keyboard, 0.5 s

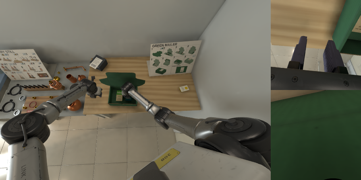R -59 843 277, 0 100 0, 100 0 -2, 54. L -292 736 247, 0 100 0, 100 0 -4, 34. Base. Head -31 69. Camera 1654, 0 93 36, 100 0 0

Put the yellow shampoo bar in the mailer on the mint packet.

R> z18
